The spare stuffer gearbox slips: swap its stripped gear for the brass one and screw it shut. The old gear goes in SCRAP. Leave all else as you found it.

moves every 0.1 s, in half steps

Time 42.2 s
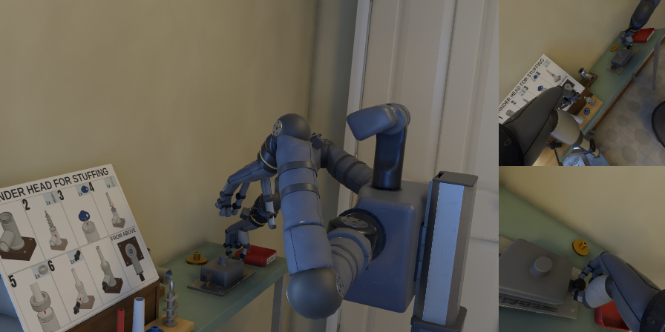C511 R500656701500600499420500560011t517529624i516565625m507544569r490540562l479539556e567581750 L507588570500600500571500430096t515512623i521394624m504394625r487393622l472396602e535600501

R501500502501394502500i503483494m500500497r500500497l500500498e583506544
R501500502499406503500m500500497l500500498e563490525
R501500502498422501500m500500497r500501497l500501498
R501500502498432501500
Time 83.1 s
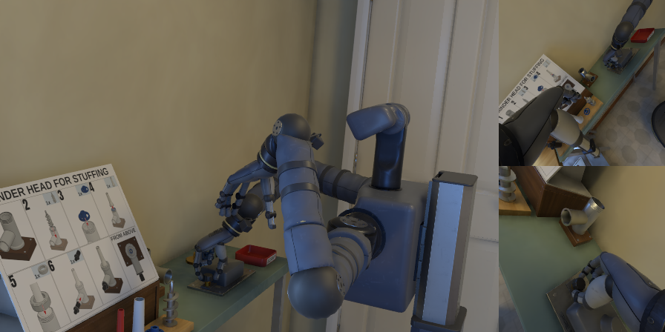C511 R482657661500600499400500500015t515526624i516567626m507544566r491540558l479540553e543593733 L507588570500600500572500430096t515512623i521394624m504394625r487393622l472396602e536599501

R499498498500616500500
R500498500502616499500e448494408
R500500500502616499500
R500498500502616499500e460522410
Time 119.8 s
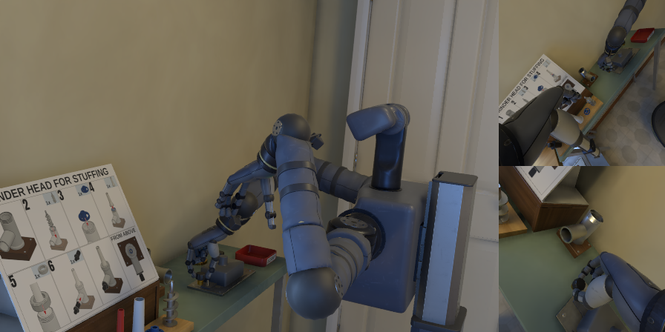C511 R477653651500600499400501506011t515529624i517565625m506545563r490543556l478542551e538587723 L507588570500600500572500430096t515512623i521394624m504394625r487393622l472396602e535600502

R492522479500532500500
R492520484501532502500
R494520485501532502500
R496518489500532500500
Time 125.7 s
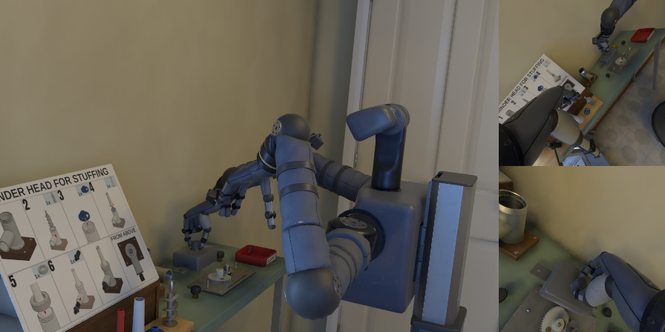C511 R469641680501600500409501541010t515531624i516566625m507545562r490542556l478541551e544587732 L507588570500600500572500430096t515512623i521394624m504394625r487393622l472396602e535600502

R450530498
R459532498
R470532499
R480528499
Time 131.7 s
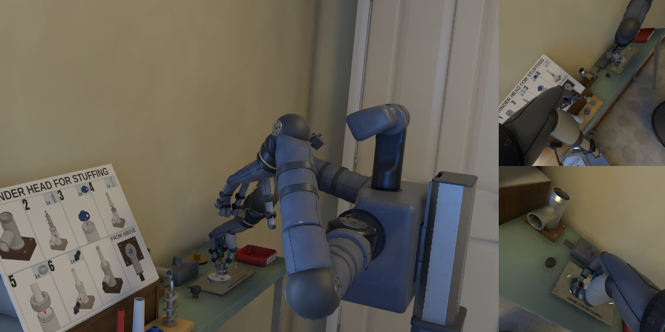C511 R490647657501600500409500541004t515533624i517559626m507545563r490543556l478542551e539587725 L507588570500600500572500430096t515512623i521394624m504394625r487393622l472396602e535600502

R492526417
R492528428
R493526436
R495526448e478530453
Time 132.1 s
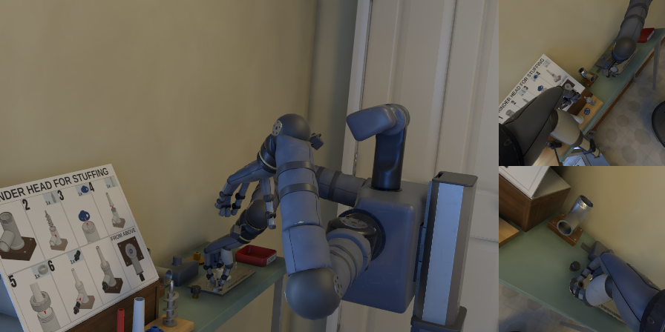C511 R489653642500600501409500541004t515533624i517559625m507545563r490543556l478542551e531590711 L507588570500600500571500430096t515512623i521394624m504394625r487393622l472396602e535600502

R497526458e482546464
R498526473e488556481
R498526484e494554489
R499520492e499542496
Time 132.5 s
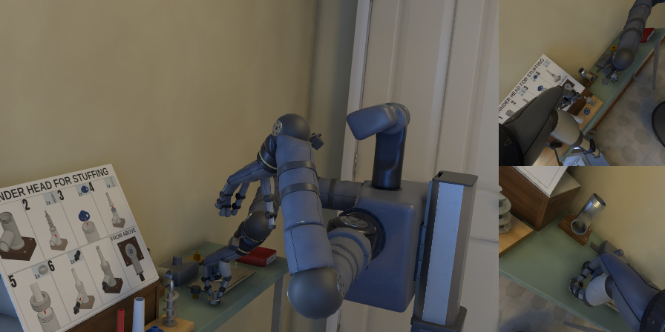C511 R488658637501600500409500541004t515533624i517559625m507545563r490543556l478542551e529601705 L507588570500600500571500430096t515512623i521394624m504394625r487393622l472396602e536599501

R499512498e500528500
Re501514502
hold
hold
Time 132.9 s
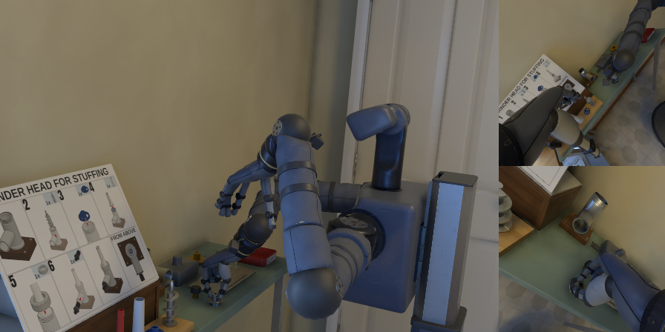C511 R488660636500600500409500541004t515533624i517558625m507545563r490543556l478542551e529605705 L507588570500600500572500430096t515512623i521394624m504394625r487393622l472396602e535600501

Rt502513496i501488496
Rt500504499i500496499
R501498502t500499500i500501500
R501494502t500498500i500502500
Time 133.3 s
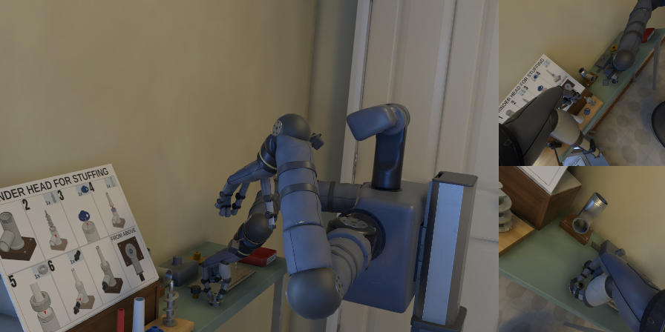C511 R488660637500600500409500541007t515531624i516560626m507545563r490543556l478542551e529605705 L507588570500600500572500430096t515512623i521394624m504394625r487393622l472396602e535600501

R500484500t500497500i500503500
R501472502t500496500i500504500
R500464517t500492500i500509500m500498503r500499502l500498504
R501464538t500494500i499508500m500499504r500498506l500499503
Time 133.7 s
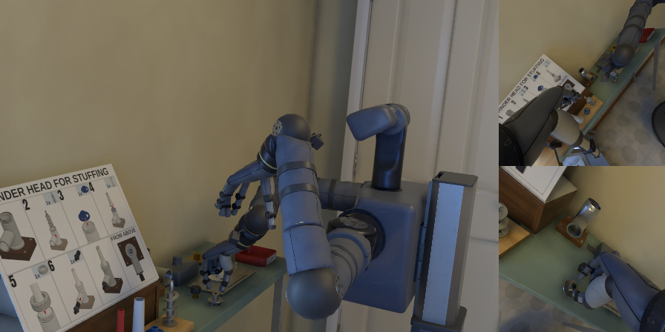C511 R488654638500600500409500542013t515527624i516565626m507545564r490543556l478541552e529602706 L507588570500600500571500430096t515512623i521394624m504394625r487393622l472396602e535600502

R501470566m500499508r500499504l501498506
R503478587m500499507r500499503
R503488597t500499500m500500506r500500502l500500503
R502494602m500500502l500500502
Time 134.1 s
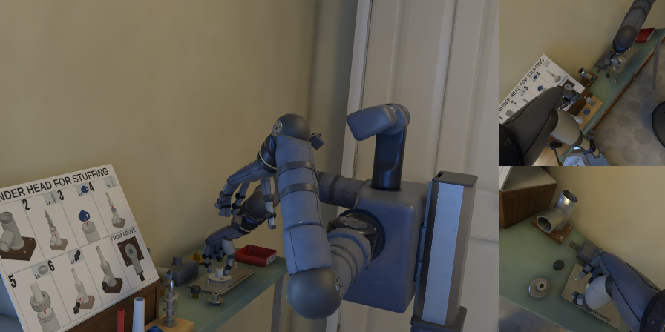C511 R488650657500600500409500541019t515523624i515570626m507543573r490541562l478540557e536599722 L507588570500600500571500430096t515512623i521394624m504394625r487393622l472396602e535600501

R501498600m500501502r500500502l500500502
R502500591r500500502e554506574
R503502571r500500502 Le500498500
R501502549r500500502
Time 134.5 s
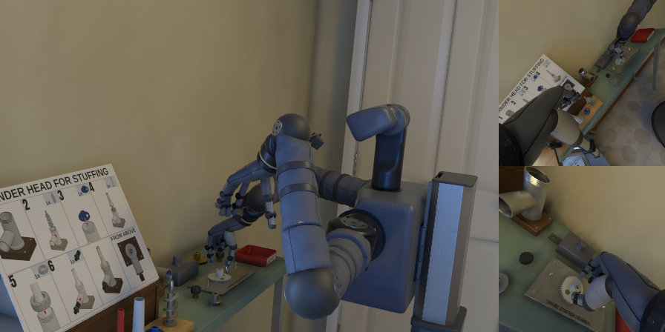C511 R489649675500600500409500541020t515523624i515570626m507544574r490541564l478539559e546599737 L507588570500600500572500430096t515512623i521394624m504394625r487393622l472396602e534600502

R500500523
R500502506r500499501
Rr500499501
hold
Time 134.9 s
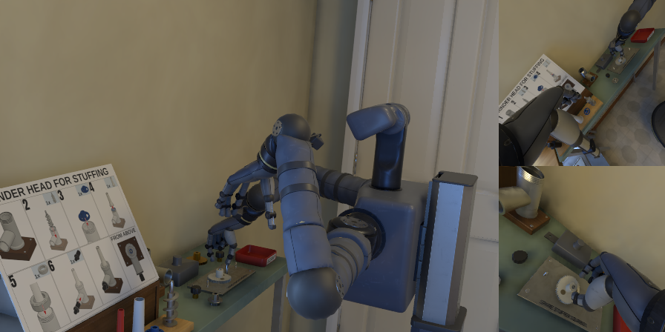C511 R489650677500600500409500541020t515523624i515570626m507544574r490540566l479539559e548599739 L507588570500600500572500430096t515512623i521394624m504394625r487393622l472396602e535600501

hold
R501510502
R502522499
R500532500
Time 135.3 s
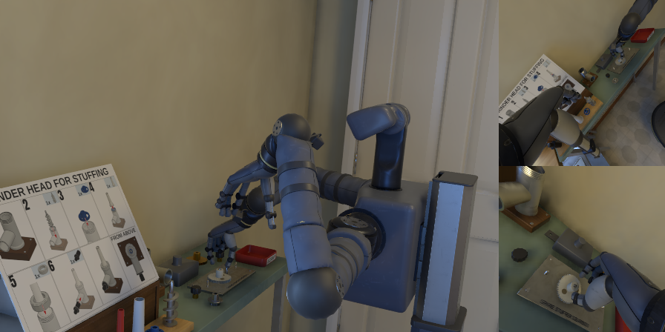C511 R489653677500600500409500541020t515523624i515570626m507544574r490540566l479539559e548600739 L507588570500600500572500430096t515512623i521394624m504394625r487393622l472396602e535600501

R500534500t500504500i500495500
R500528500t500505500i500494500
R502518499i500494500
R500510500t500504500i500494500
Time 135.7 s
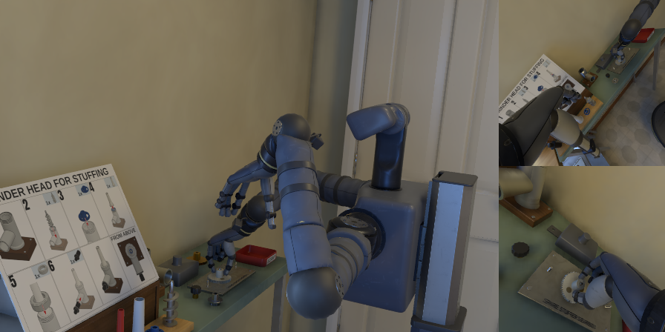C511 R489658677500600500409500541013t515527624i515565626m507544574r490540566l479539559e548603739 L507588570500600500571500430096t515512623i521394624m504394625r487393622l472396602e535600501

Rt500504500i500494500
Rt500504500i501493500
Rt500503499i501495498
Rt501509497i502489496m500500498r500501498l500500499
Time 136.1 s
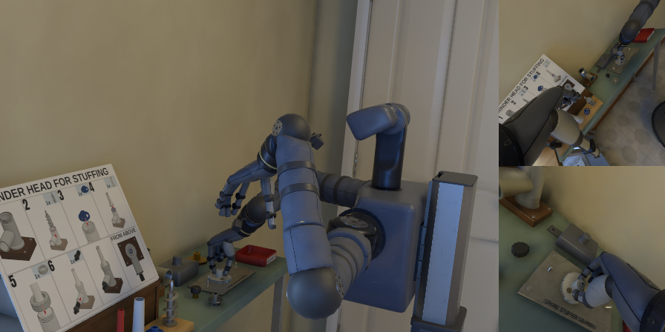C511 R489658677500600500409500541010t515528624i516562626m507544574r490540566l479539559e548603739 L507588570500600500571500430096t515512623i521394624m504394625r487393622l472396602e535600501

Rt502516495i503484494m500500497r500500497l501500497
Rt502517495i503483494
Rt501514496i502486495m500500497r500500497
Rt501509498i500491497m500500497r500500497l501500498
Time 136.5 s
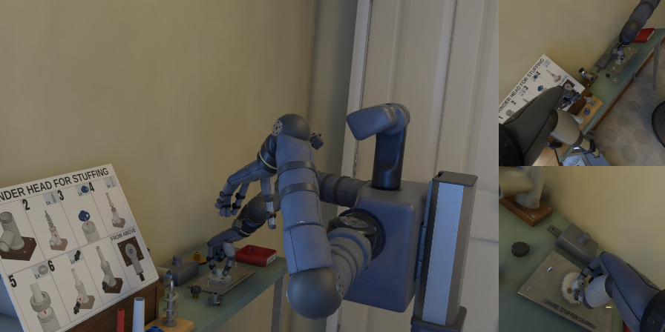C511 R489658677500600500409500541008t515530624i516560625m507544570r490540562l479539556e548603739 L507588570500600500572500430096t515512623i521394624m504394625r487393622l472396602e535600501

Rt501507499i500493498m500500497l500500498
R503496501m500500497r500500497l500500498
R503484501m500500497l500500498
R500470500t500507498m500500497r500501497l500501498
